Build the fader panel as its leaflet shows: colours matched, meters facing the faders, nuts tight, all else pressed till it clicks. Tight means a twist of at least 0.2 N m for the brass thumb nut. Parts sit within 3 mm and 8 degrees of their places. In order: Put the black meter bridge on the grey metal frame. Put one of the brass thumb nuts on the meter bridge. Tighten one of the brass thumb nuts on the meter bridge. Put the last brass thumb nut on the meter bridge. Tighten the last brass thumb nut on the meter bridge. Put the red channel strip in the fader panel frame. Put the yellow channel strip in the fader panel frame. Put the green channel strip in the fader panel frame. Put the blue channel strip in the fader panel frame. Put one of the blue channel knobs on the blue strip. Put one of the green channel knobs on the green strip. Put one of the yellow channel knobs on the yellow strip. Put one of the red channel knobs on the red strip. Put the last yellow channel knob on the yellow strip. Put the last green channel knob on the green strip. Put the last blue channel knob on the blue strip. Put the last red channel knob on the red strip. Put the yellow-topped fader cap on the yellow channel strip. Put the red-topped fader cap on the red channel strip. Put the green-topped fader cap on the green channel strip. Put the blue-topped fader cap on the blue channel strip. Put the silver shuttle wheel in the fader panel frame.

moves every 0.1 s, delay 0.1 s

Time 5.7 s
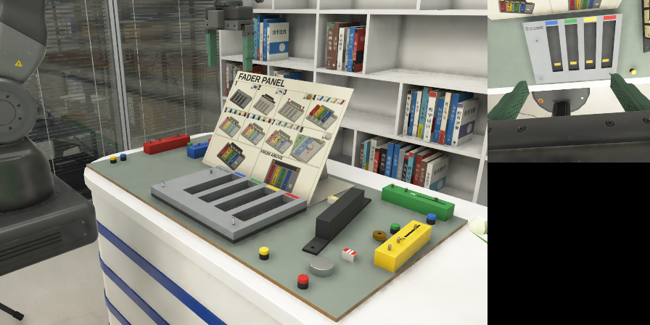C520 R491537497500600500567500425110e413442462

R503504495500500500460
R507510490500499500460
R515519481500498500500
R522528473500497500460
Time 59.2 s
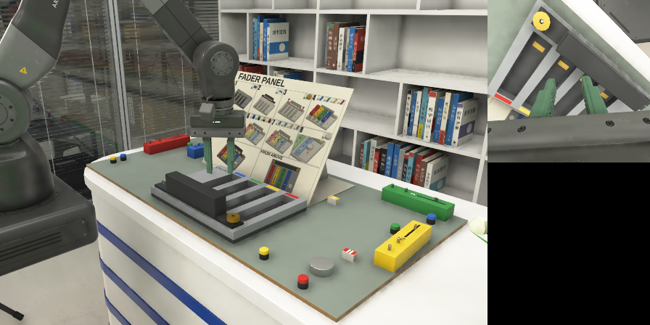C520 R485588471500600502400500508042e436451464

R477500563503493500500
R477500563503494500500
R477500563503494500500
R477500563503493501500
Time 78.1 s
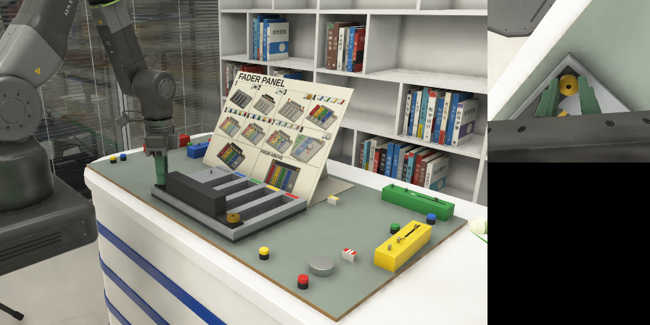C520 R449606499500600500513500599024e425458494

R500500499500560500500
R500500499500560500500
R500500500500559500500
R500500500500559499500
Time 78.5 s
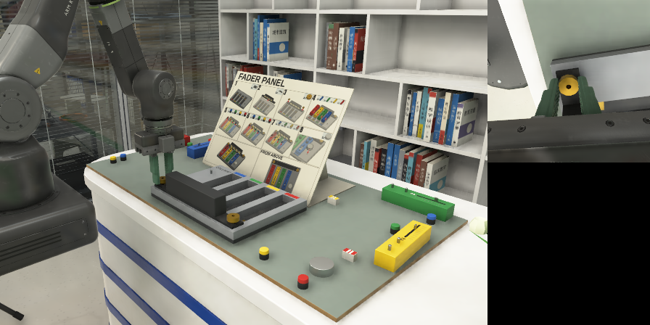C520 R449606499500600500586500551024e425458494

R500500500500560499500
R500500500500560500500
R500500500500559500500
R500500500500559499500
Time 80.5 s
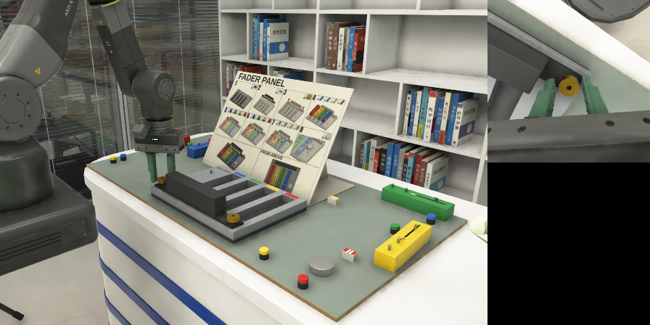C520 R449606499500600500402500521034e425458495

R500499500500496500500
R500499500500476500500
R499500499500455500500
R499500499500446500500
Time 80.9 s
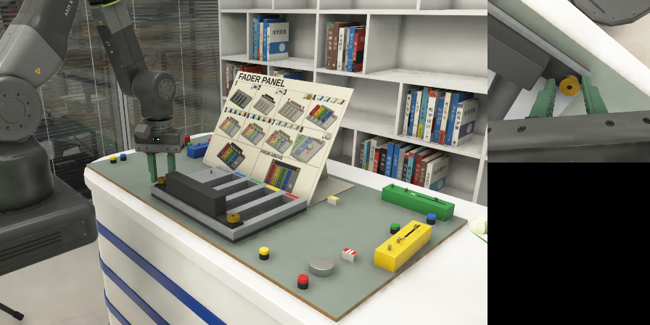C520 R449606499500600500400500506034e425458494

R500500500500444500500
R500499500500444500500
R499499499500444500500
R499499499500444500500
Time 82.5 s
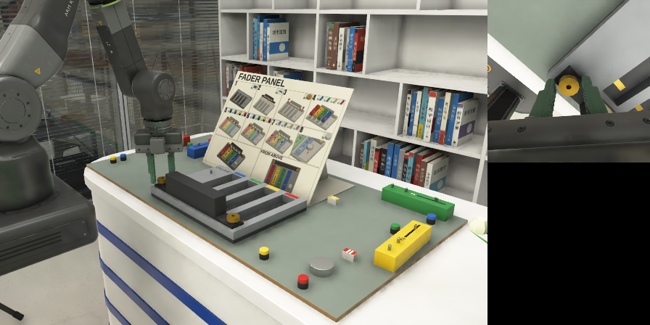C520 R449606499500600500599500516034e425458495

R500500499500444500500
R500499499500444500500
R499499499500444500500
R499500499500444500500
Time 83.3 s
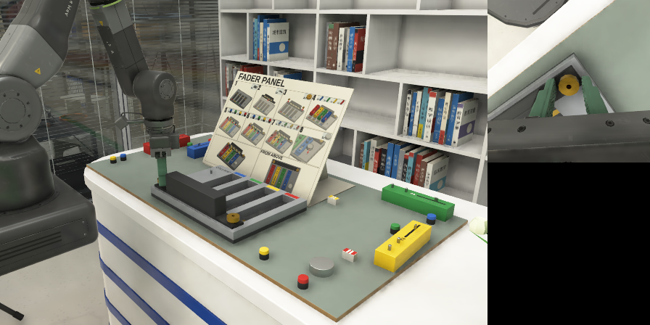C520 R449606499500600500463500593034e425458495

R500500500500489500500
hold
hold
hold
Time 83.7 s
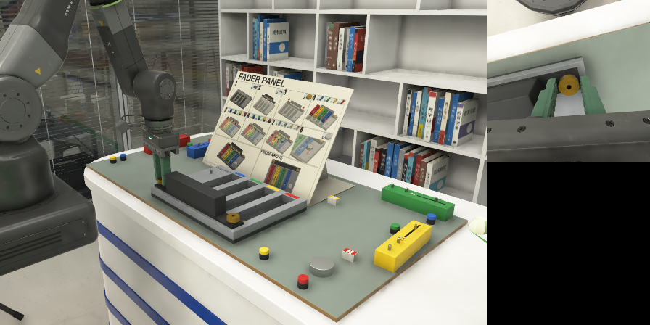C520 R449606499500600499446500584025e425458495

R499499499501504500500
R499499499501525500500
R499499499500547500500
R499499499500557500500
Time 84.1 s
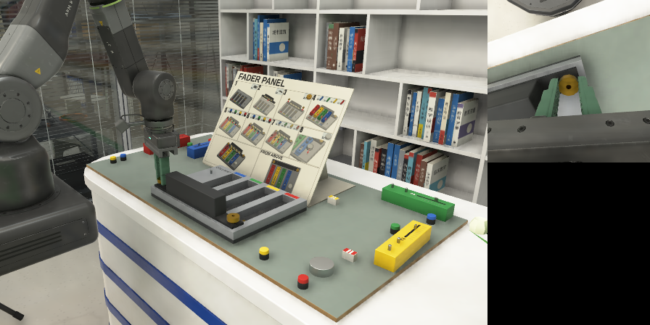C520 R449606499500600500460500591024e425458495

R499499499500559500500
R499499499500560500500
R499499499500560500500
R499499499500559500500
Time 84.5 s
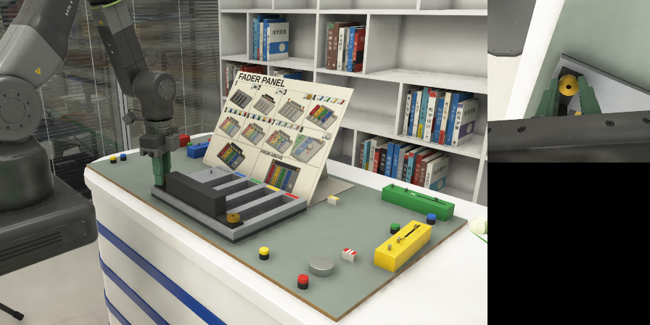C520 R449606499500600500545500589024e425458495

R499499500500559500500
R500499500500559500500
R500499500500559500500
R500499500500560500500
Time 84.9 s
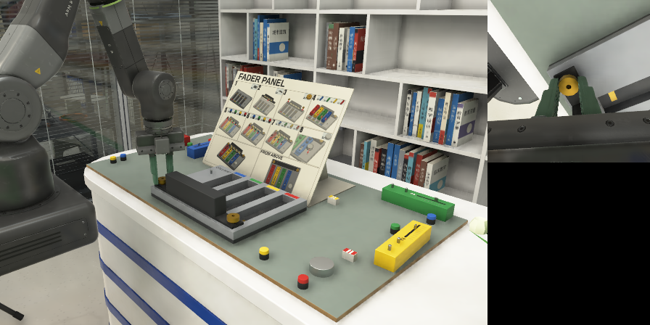C520 R449606499500600500598500522024e425458495

R500500500500560500500
R500500500500559500500
R500500500500559500500
R501500500500560500500
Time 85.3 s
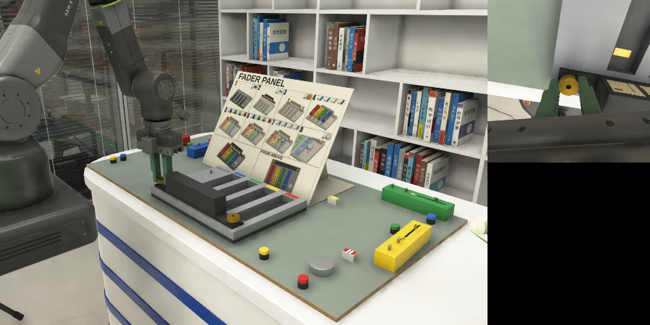C520 R449606499500600500578500437024e425458495

R501500500500560500500
R501500500500559500500
R501500499500559500500
R501500499500559500500
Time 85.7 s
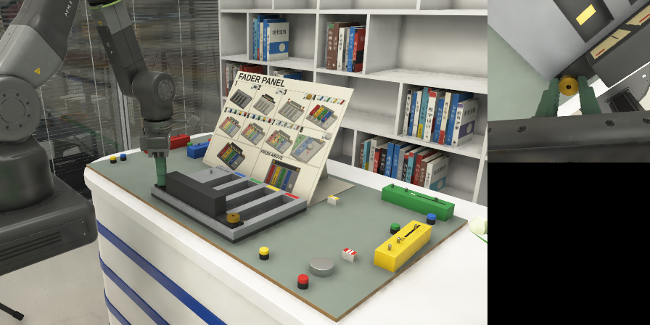C520 R448606499500600500499500400024e425458495

R501500499500560500500
R501500499500560500500
R501500499500559500500
R501500499500559500500
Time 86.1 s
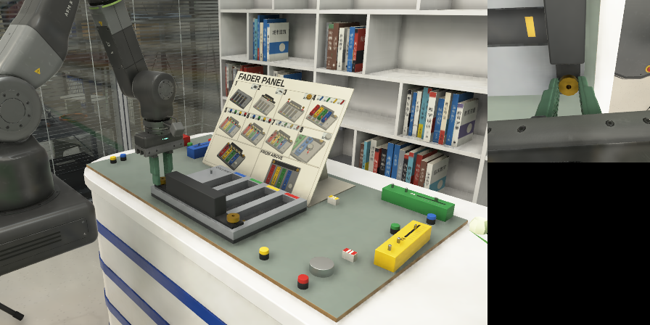C520 R449606499500600500421500438024e425458495

R500500498500556500500
R500500498500535500500
R500500498500512500500
hold
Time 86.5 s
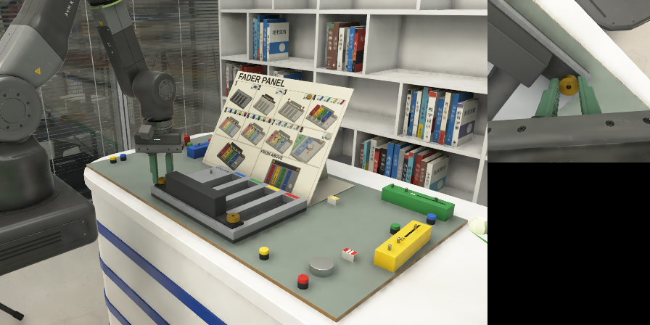C520 R449606499500600500400500507024e425458495

hold
R500499499500500500500
hold
hold
hold
R500499499500500500500
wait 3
R500499499500500500514
R500499499500500500510
hold
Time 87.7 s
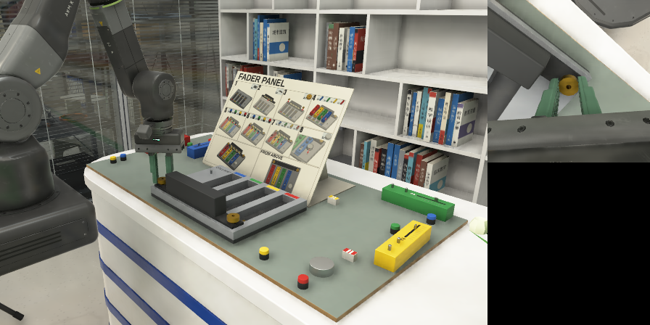C520 R449606499500600500400500510024e425458495

hold
R499500499500494500500
R499500499500473500500
R500500499500453500500
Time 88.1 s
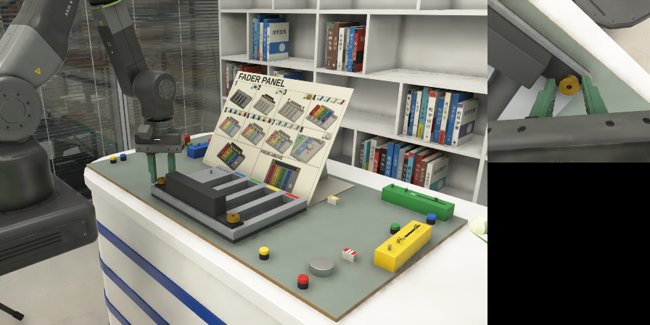C520 R449606499500600500400500506034e425458495

R500500499500445500500
R500500499500443500500
R499499499500443500500
R499499499500443500500
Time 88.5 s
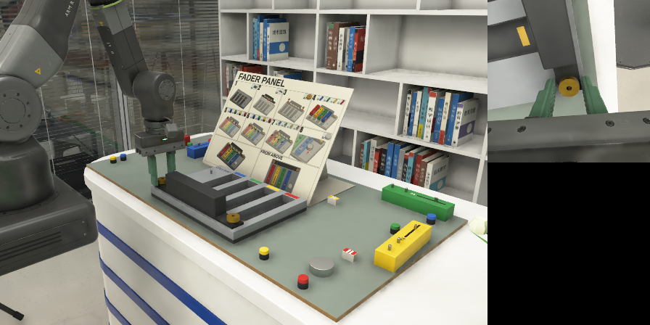C520 R449606499500600500432500427034e425458495

R499499500500443500500
R500500500500443500500
R500500500500443500500
R500500499500444500500
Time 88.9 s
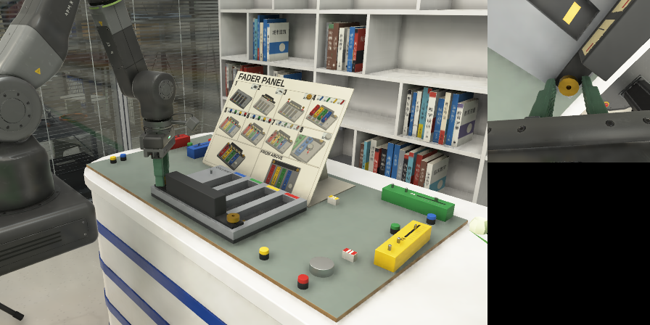C520 R449606499500600500500500400034e425458495

R500499499500444500500
R499499499500443500500
R499499500500443500500
R500500500500443500500
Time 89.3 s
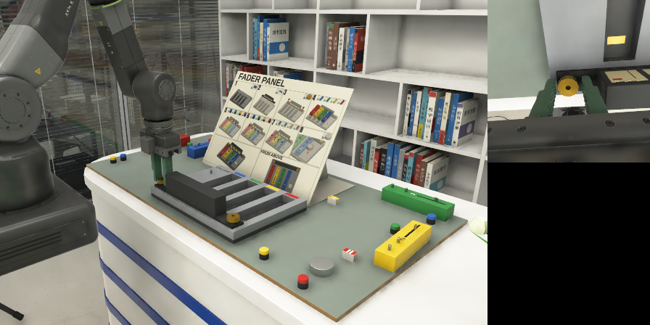C520 R449606499500600500575500434034e425458495

R500500499500443500500
R500500499500443500500
R499499499500444500500
R499499499500444500500
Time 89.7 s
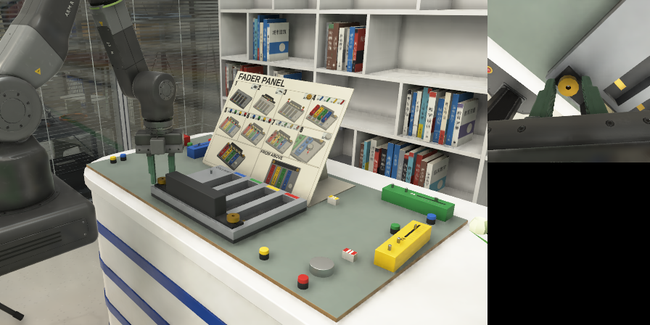C520 R449606499500600500599500514034e425458495

R500499499500443500500
R500500500500443500500
R500500500500443500500
R499499499500449500466
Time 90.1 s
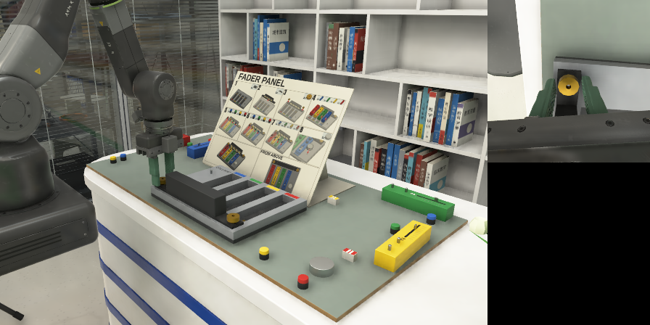C520 R449606499500600500545500589034e425458495

R499499499500469500500
hold
hold
hold
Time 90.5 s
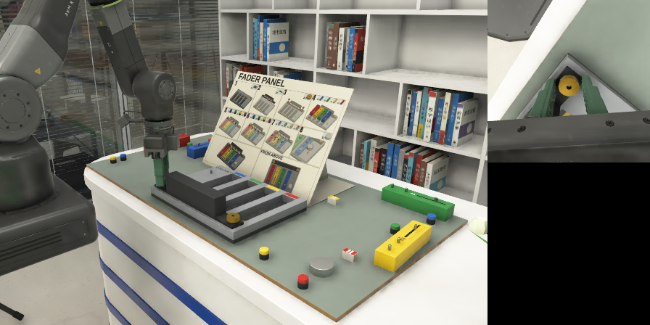C520 R449606499500600499509501600033e425458495

hold
R500500499500505500500
R500500499500525500500
R500500499500545499500
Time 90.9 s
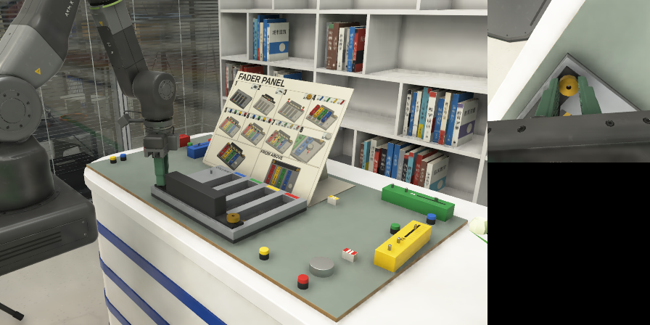C520 R449606499500600499512501599024e425458495

R500500499500553499500
R500500499500555500500
R500500499500555500500
R500500499500555500500
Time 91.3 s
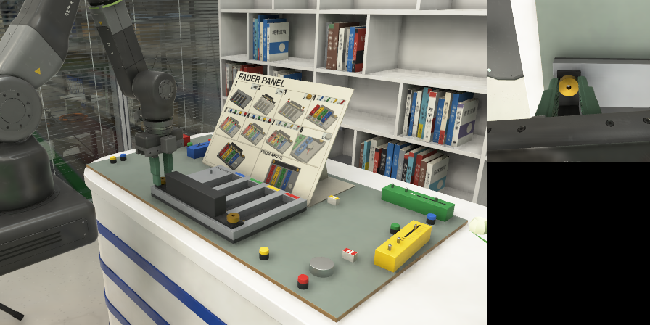C520 R449606499500600500576500565024e425458495

R500500499500555499500
R500500499500555499500
R500500499500554500500
R500500499500554499500
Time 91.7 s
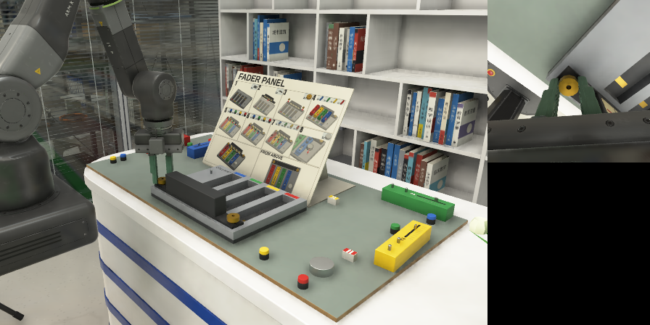C520 R449606499500600500599500488024e425458495

R500500499500555499500
R500500499500555499500
R500500499500555499500
R500500499500555499500
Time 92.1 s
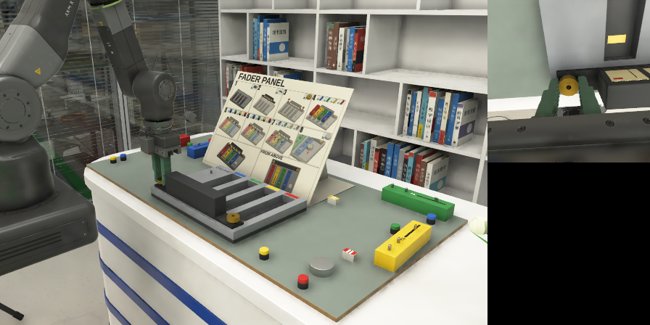C520 R449606499500600500559500419024e425458495

R500500499500554499500
R500500499500554500500
R500500499500555500500
R500500499500555500500
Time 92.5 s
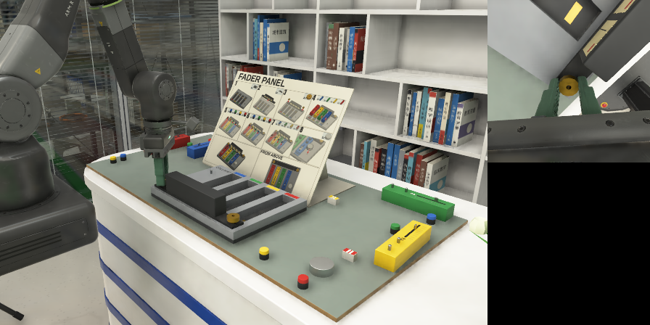C520 R449606499500600500481500402024e425458495

R500500499500555500500
R500500499500555499500
R500500499500555499500
R500500499500554500500
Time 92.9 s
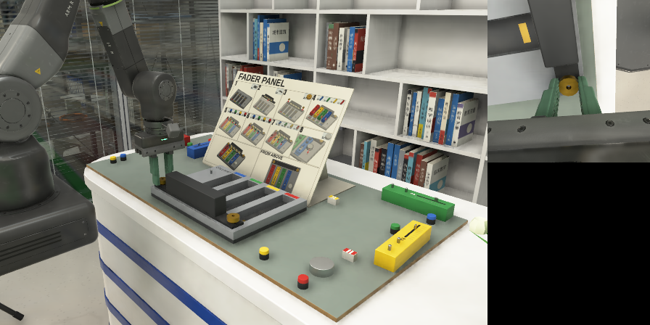C520 R449606499500600500415500448024e425458495

R500500499500554500500
R500500499500550500515
R500500499500530500510
hold
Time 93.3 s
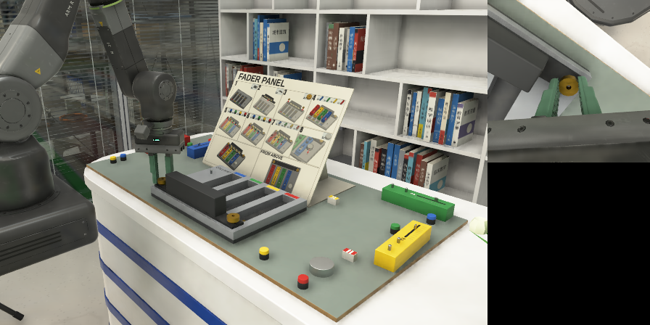C520 R449606499500600500403500524024e425458495

R500500499500501500500
hold
hold
R499499500500494500500
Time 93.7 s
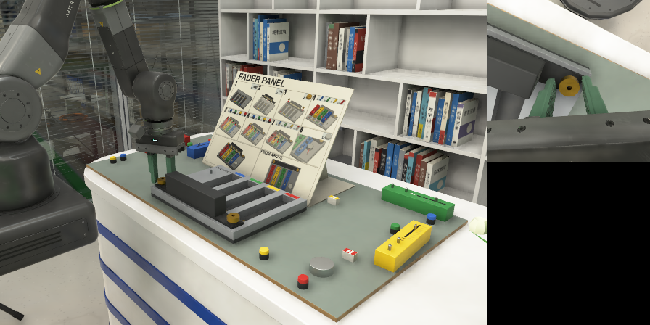C520 R449607499500600500406500533034e426458495

R499500500500474500500
R500500499500454500500
R500499499500446500500
R500499499500444500500
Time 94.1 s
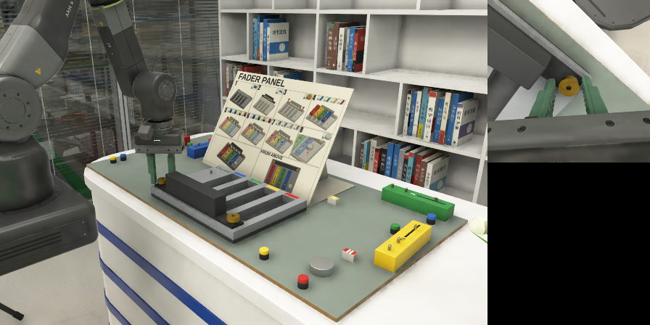C520 R449607499500600500401500486034e426458495

R499500500500444500500
R499500500500444500500
R500499499500444500500
R500499499500444500500
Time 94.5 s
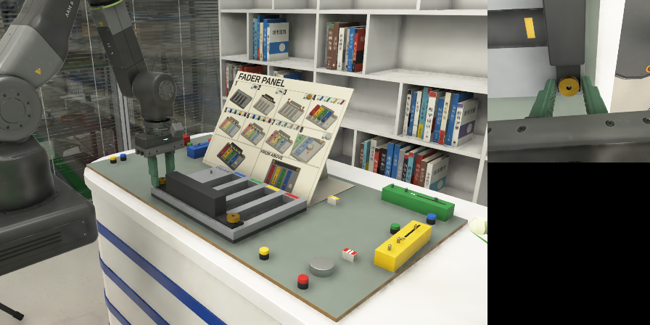C520 R449607499500600500436500423034e425459495

R500500499500444500500
R499500500500444500500
R499499499500444500500
R500499499500444500500
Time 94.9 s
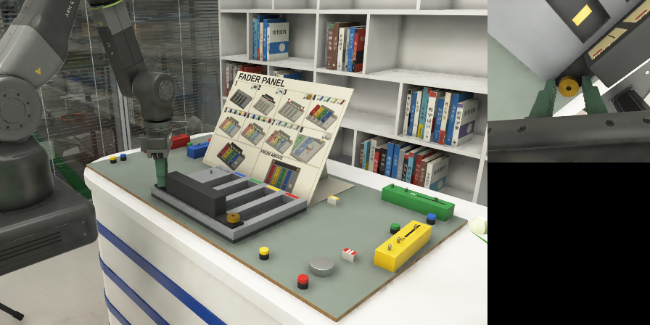C520 R449607499500600500525500403034e425458495

R500500499500444500500
R499500500500444500500
R499499500499444500500
R500499499499444500500
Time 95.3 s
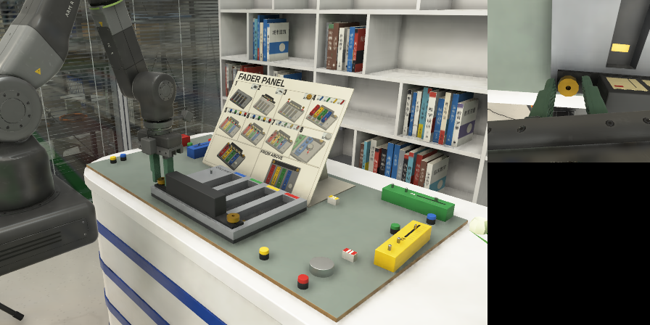C520 R449607499500600500589500455034e425458495

R500500499500444500500
R500500499500444500500
R500499499500444500500
R499499500500444500500
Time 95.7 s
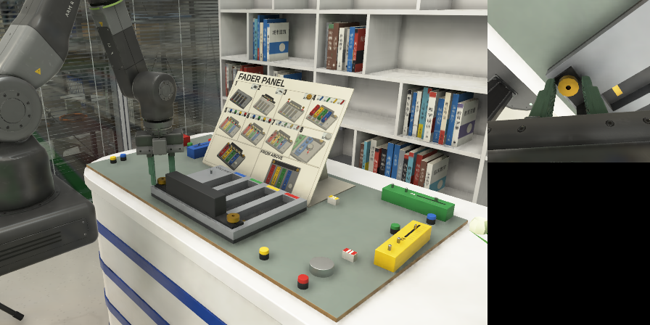C520 R449607499500600500596500527034e426458495

R499500500500444500500
R500500499500444500500
R500499499500444500500
R500499500500444500500
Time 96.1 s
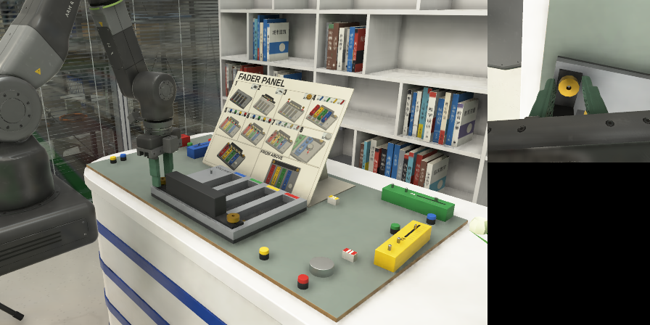C520 R449607499500600500544500590034e426458495

R499500500500444500500
R499500499500449500466
R500499499500470500500
R500499499500490500500
